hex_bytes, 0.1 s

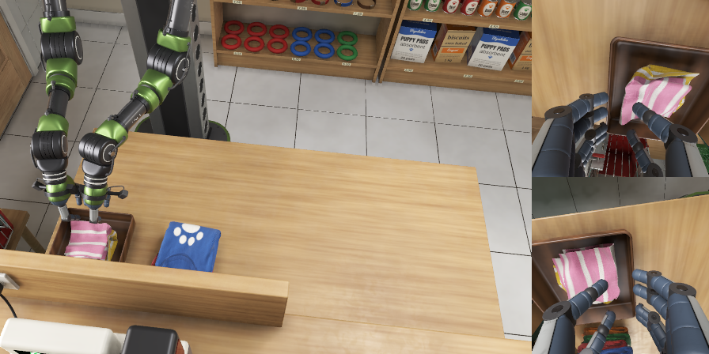R -505 1259 716, 16 99 2, 13 -4 99, 33, tips 0 -26 146, 12 25 146, -12 25 146. L -442 1254 711, -15 99 6, -8 4 -100, 33, tips 0 25 146, 12 -25 147, -12 -25 147. Base. Camera 1356, 3 83 56, 100 -4 0

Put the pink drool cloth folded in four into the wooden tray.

7FE8017F080C7FD803BCB8008008008008008008008008008017FB7F3800800800BC9800800800800800800800800800800800800
